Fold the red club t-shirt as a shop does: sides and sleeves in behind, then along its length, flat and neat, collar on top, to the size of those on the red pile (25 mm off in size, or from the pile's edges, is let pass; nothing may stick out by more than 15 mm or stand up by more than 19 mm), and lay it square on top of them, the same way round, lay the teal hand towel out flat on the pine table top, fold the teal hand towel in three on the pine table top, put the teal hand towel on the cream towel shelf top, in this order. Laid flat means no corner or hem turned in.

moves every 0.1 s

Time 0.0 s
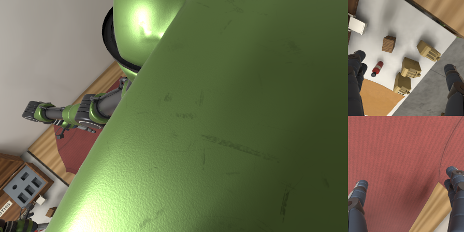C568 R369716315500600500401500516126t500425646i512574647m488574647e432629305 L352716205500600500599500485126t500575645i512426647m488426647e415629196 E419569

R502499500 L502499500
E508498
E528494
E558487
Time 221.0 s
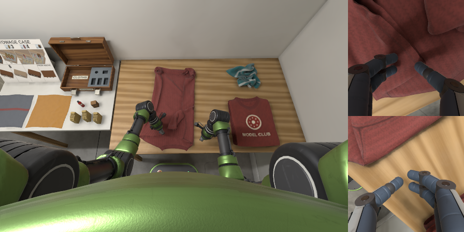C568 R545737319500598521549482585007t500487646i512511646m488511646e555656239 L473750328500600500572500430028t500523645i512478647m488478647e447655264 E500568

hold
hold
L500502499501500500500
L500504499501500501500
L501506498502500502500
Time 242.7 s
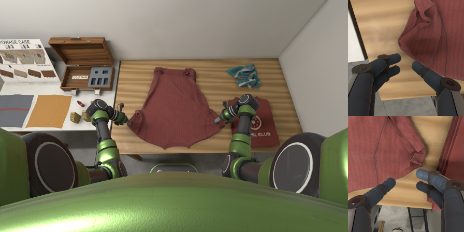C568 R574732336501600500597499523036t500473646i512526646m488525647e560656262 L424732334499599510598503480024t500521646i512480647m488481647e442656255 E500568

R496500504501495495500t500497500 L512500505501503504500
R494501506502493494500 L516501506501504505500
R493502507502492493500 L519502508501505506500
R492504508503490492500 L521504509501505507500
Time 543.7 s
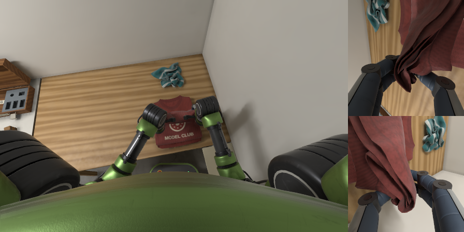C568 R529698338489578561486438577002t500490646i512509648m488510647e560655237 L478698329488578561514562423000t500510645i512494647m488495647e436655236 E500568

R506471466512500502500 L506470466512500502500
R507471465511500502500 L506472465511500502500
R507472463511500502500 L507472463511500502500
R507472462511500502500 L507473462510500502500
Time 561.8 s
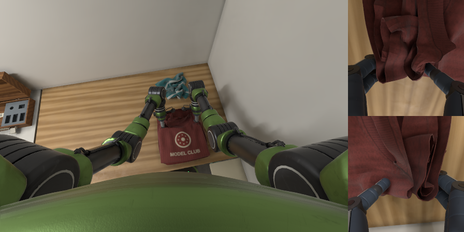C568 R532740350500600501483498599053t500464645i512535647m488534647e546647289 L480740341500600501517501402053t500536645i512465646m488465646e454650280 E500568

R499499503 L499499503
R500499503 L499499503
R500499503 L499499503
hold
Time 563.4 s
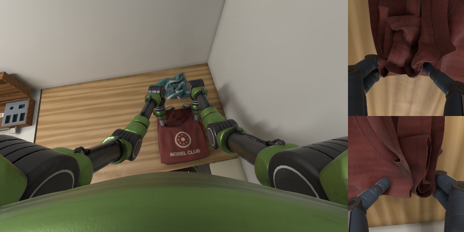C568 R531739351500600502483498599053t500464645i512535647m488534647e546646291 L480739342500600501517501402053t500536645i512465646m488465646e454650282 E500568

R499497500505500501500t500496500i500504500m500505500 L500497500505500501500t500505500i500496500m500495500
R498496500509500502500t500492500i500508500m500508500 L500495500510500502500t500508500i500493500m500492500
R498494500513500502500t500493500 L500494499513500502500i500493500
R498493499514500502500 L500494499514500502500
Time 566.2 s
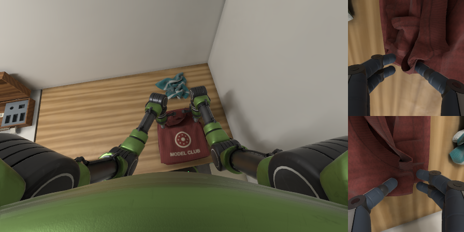C568 R530737351496597523483477596026t500480642i512523645m488522645e549653273 L480737341495597523517524404026t500520643i512477645m488477645e451655265 E500568

R500503501486500498500t500493502i500504501m500505501 L500503499486500497500t500507502i500496501m500496501
R500502502486500497500 L500503501486500497500
R500502503486500497500 L500502501486501498500
R500501503487500497500 L500502502487500498500
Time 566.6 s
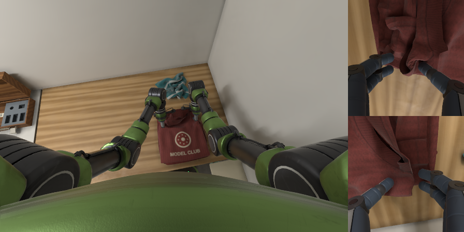C568 R531738352499600506483494598041t500470645i512529646m488529646e547649286 L480738341499600506517506402041t500530645i512472646m488472646e453652275 E500568

R500500501491500498500 L500501500491500498500
R500499500495500499500 L500500499495500499500
hold
hold
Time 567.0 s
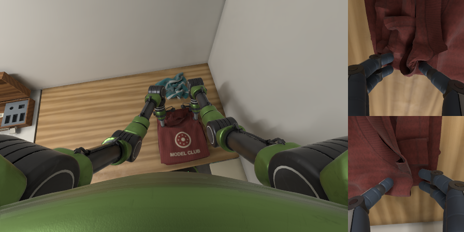C568 R531738352500600500483500599042t500470645i512529646m488529646e545645293 L481738340500600500517500401041t500530645i512471646m488471646e454650280 E500568

hold
hold
R500500499t500504500i500496500m500496500 L500498500t500496500i500504500m500504500
R501500497t500505500 L500497499
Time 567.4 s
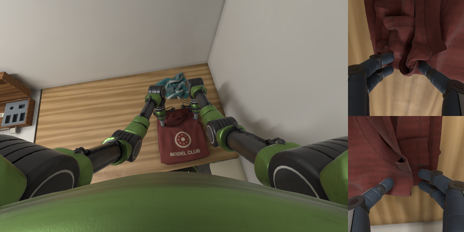C568 R531739352500600500483500599038t500472645i512527646m488527646e545645293 L481738341500600500517500401038t500528645i512473646m488473646e454650281 E500568

R501500496t500505500i500496500m500496500 Lt500495500i500505500m500504500
R501499495t500505500i500496500m500496500 Lt500496500i500505500m500504500
R500499495t500505500i500496500m500496500 L500499497t500496500i500504500m500504500
Rt500505500i500496500m500496500 Lt500496500i500504500m500504500
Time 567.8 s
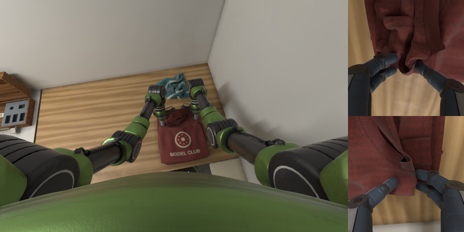C568 R531738351500600500483500599029t500477645i512523646m488523646e545646292 L481738340500600500517500401029t500524645i512478646m488477646e454651280 E500568

R500500496t500505500i500496500m500496500 Lt500496500i500504500m500504500
Rt500505500i500496500m500496500 Lt500496500i500504500m500504500
Rt500505500i500496500m500496500 Lt500496500i500504500m500504500
Rt500505500i500496500m500496500 L500499498t500496500i500504500m500504500
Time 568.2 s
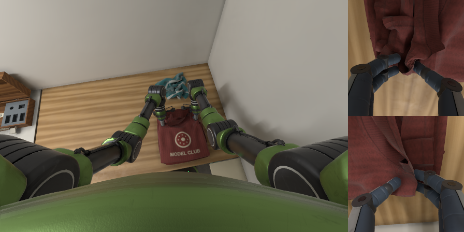C568 R531739350500600500483500599017t500484645i512518646m488518646e546646291 L481738340500600500517500401019t500518645i512483646m488482646e454651280 E500568

Rt500505500i500496500m500496500 Lt500496500i500504500m500504500
R500499498t500505500i500496500m500496500 Lt500496500i500504500m500504500
Rt500505500i500496500m500496500 Lt500496500i500505500m500504500
Rt500505500i500496500m500496500 Lt500496500m500504500
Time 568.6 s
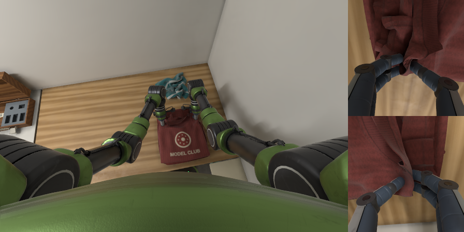C568 R531739350500600500483500599006t500490645i512514646m488514646e546646291 L481738340500600500517500401009t500514645i512488646m488487646e454651280 E500568

Rt500505500i500496500m500496500 Lt500496500i500505500m500504500
Rt500505500i500496500m500496500 Lt500496500i500505500m500504500
Rt500505500i500495500m500495500 Lt500496500i500505500m500504500
Rt500505500i500495500m500495500 Lt500495500i500505500m500505500
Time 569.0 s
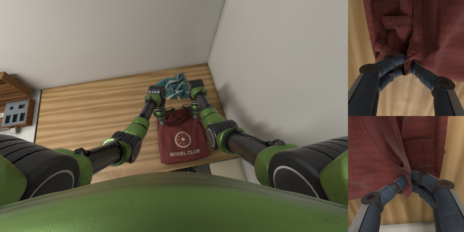C568 R531739350500600500483500599000t500495646i512510647m488510647e546646291 L481738340500600500517500401001t500510646i512492647m488491647e454651280 E500568

Ri500495500m500495500 Lt500495500i500505500m500505500
Rt500502499i500494499m500494499 Lt500494500i500506500m500505500
Ri500493499m500493499 Lt500498499i500507499m500506499
Ri500493499m500493499 Lm500507499
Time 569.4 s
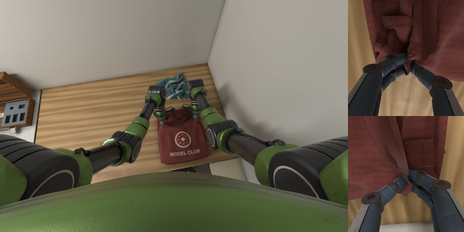C568 R531739350500600500483500599000t500493647i512507648m488507648e546646291 L481738340500600500517500401000t500510647i512494648m488493648e454651280 E500568

Ri500492499m500493499 Lt500489495i500509496m500507497
Rt500511495i500492496m500493496 Lt500477489i500516492m500514493
Rt500522489i500484492m500484492 Lt500468481i500523486m500521487
Rt500532480i500477486m500477486 Lt500468480i500524485m500523486
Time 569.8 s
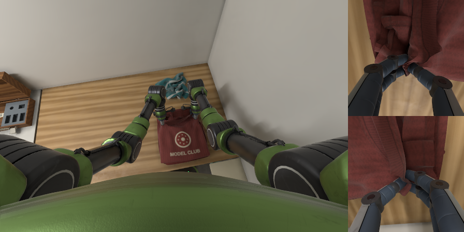C568 R531739350500600500483500599000t500495646i512505648m488506647e546646291 L481738340500600500517500401000t500507646i512497647m488494647e454651280 E500568

Rt500532479i500476486m500475486 Li500524486
Lt500470481
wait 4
R500495499501500500500 L500497499501500500500
R500491500502500501500 L500493499502500500500
R500487500503500501500 L500489500503500501500
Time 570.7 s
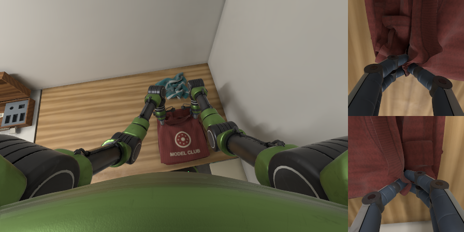C568 R531737350500600501483499599000t500495646i512505647m488506647e546647289 L481736340500600501517501401000t500507646i512497647m488494647e454651279 E500568

R500485501503500501500 L499486500504500501500
R500486503503500500500 L499487501
R499488506503500500500 L499490502502500500500
R499493508 L499494506502500500500
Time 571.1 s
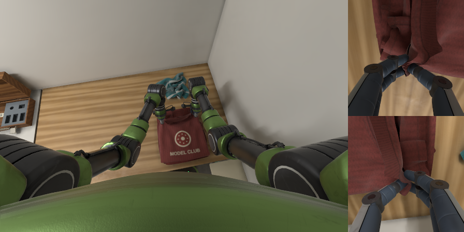C568 R531732352499600505483495598000t500495646i512505647m488506647e547649287 L480732341499600504517504402000t500507646i512497647m488494647e453652276 E500568

R498497511 L498497509
R498500514 L497499511
R498501515 L497500512
R498501513 L497501510
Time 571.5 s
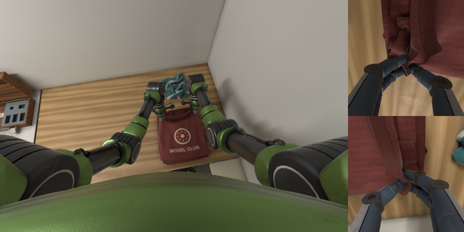C568 R530733357499600505483495598000t500495646i512505647m488506647e546646291 L479732345499600505517505402000t500507646i512497647m488494647e453651279 E500568

R498500510 L497501508
R499500505 L498501504
hold
hold
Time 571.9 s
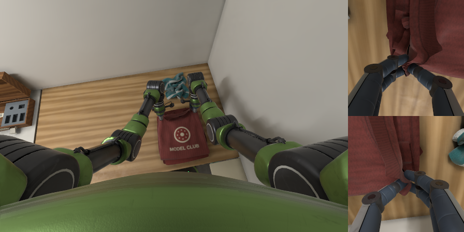C568 R530733359499600505483495598000t500495646i512505647m488506647e545644295 L479733347499600505517505402000t500507646i512497647m488494647e454650281 E500568

hold
hold
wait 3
R500501499 L500501499
R500503499 L500503499
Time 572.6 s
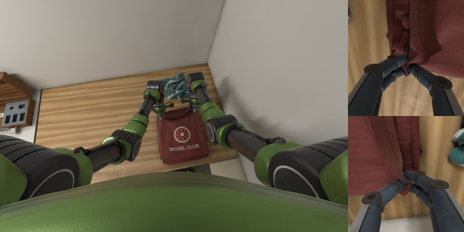C568 R530733359499600505483495598000t500495646i512505647m488506647e545644295 L479733347499600505517505402000t500507646i512497647m488494647e454650281 E500568

R500506499 L500506500
R500508500 L500508500
R500510500 L500510500
R499510500 L500510499
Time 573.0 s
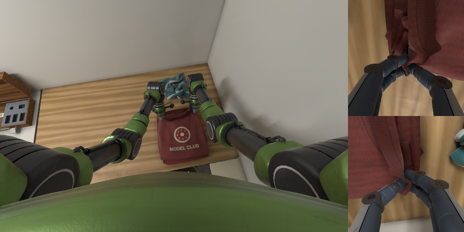C568 R530736359499600505483495598000t500495646i512505647m488506647e544643297 L479736347499600505517505402000t500507646i512497647m488494647e454650283 E500568

R500509499 L500508499
R500506499 L500506499
hold
R500501499
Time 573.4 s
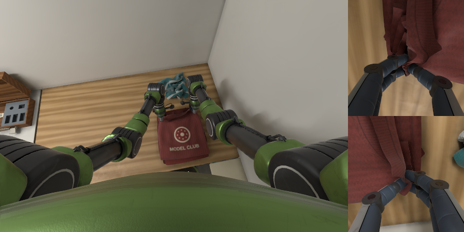C568 R530739359499600505483495598000t500495646i512505647m488506647e544642299 L479738347499600505517505402000t500507646i512497647m488494647e455649284 E500568

hold
hold
hold
R499499501501500500500t500526483i500481488m500480488 L499499501t500474484i500519489m500519489
R499499502502500500500t500506494i500498496m500497496 L499499503502500500500t500493494i500501496m500502496
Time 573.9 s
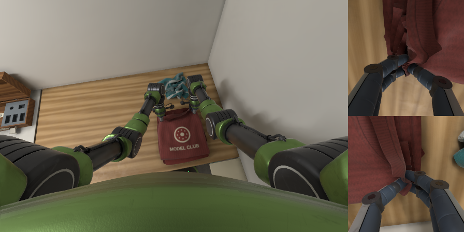C568 R530739360499600505483495598000t500495646i512505647m488506647e544641299 L479738347499600505517505402000t500507646i512497647m488494647e455649284 E500568

R499498504503500501500t500483499i500514499m500518499 L499499505503500501500t500517499i500486499m500482499
R499498504504500501500t500477500i500520500m500524500 L500499505504500501500t500522500i500479500m500477500
R499498504504500501500t500470501i500527501m500525501 L501498504504500501500t500528501i500471500m500475501
R498498504504500501500t500483501i500517501m500514501 L501498504504500500500t500515501i500482501m500486501
